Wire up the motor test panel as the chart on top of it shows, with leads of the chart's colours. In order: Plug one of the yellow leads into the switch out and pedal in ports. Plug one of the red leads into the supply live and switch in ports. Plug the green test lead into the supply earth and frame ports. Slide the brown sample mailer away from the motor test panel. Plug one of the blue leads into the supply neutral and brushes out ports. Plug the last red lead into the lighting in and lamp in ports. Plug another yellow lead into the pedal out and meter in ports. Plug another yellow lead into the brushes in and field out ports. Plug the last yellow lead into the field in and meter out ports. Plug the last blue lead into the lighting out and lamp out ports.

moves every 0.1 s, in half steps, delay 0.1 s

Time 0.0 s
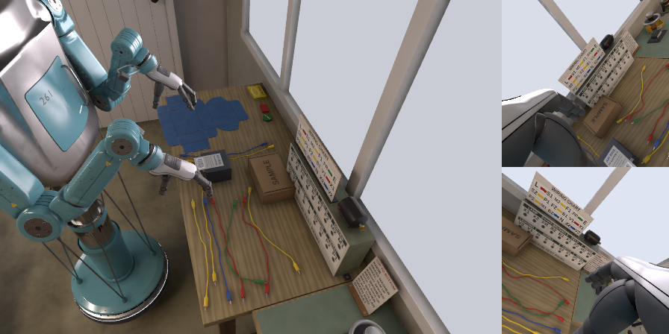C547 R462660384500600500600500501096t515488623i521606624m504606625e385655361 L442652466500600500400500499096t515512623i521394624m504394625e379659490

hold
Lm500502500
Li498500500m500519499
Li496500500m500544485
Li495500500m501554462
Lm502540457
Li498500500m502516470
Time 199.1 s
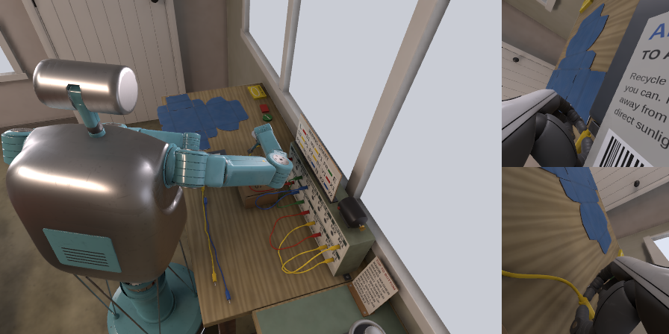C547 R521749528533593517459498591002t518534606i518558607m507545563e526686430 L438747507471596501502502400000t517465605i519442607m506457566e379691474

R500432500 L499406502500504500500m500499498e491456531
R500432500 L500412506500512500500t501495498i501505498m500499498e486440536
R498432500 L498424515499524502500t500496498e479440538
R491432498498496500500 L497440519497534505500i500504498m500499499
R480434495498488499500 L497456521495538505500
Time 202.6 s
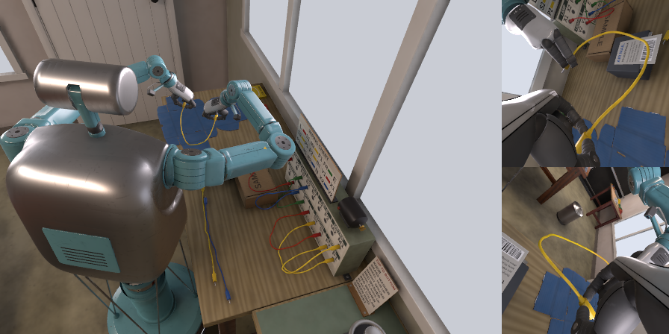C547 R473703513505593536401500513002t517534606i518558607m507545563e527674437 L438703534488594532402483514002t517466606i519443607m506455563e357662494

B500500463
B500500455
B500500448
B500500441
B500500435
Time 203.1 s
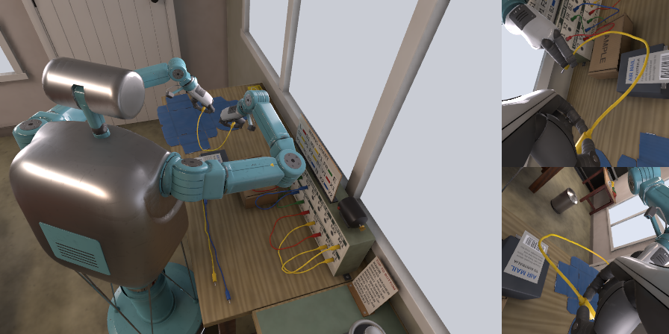C547 R493703499511593534404500529002t517534606i518558607m507545563e533674413 L462703525493594533406483530002t517466606i519443607m506455563e376662500

B500500430
B500500427
B501500423
B501500420
B500499419
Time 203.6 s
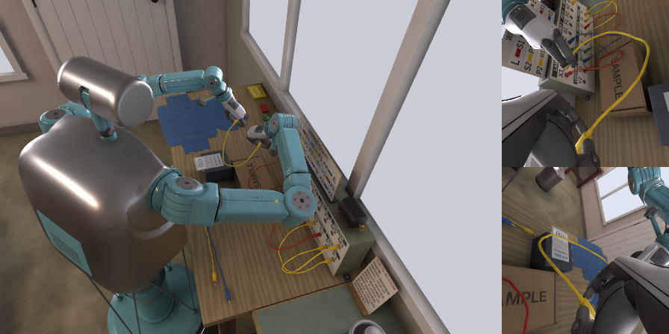C547 R520703469520593530416500555002t517534606i518558607m507545563e535674376 L498703503503594534418483555002t517466606i519443607m506455563e408662503

B500499419
B500500420
L500500500 B500500421
Rt501504499 B500500423
B500500427
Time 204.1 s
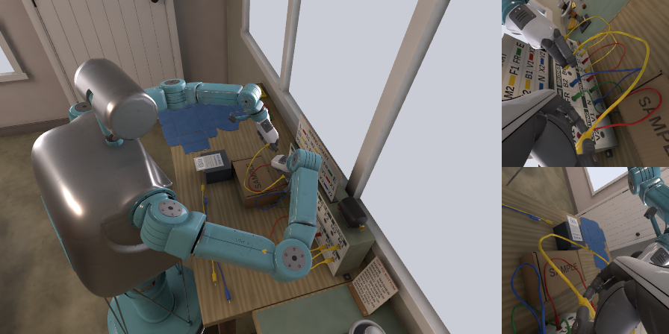C547 R538703430528593523437500578002t517534606i518558607m507545563e524674336 L528703469513594531439483577002t517466606i519443607m506455563e442662496

B500500432
R499500502t501505498i501495497 B500500437
B500500443
B500500450
B501500457
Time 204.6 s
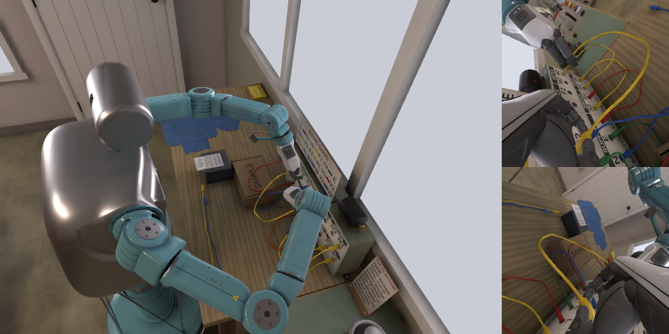C547 R544703395533593515458500591002t517534606i518557607m507545563e509674310 L543703435520594527460482590002t517466606i519443607m506455563e465662484

B501500465
B500500473
B500500482
B500500491
hold
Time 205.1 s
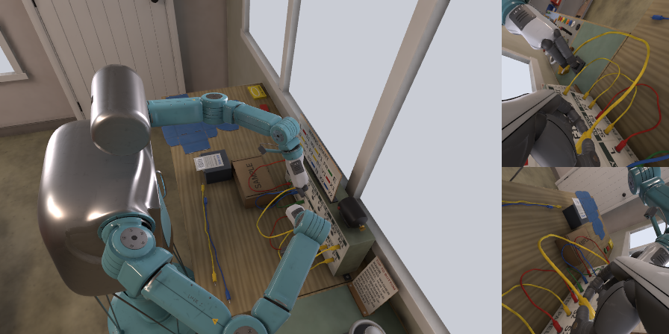C547 R544703385534593512465500594002t517534606i518557607m507545563e501674300 L546703425522594526467483593002t517466606i519443607m506455563e474662477

hold
hold
hold
R500518498 L500524498
R499536496 L501552496
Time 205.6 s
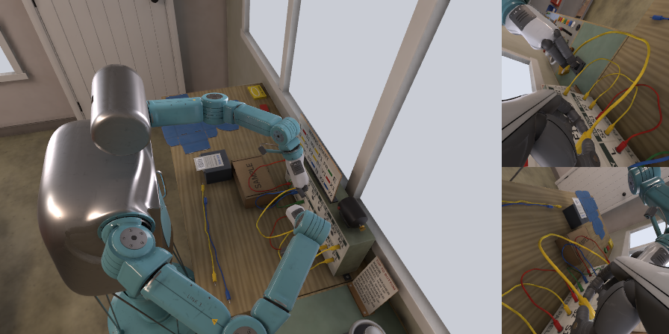C547 R544706385534593512465500594002t517534606i518557607m507545563e501674300 L546707425522594526467483593002t517466606i519443607m506455563e474663478

R497556495 L503574495500502500500
R497564495 L509580496
R497558495 L519564501
R499540496 L528540505
R500520498 L522518505500500498500t500494497
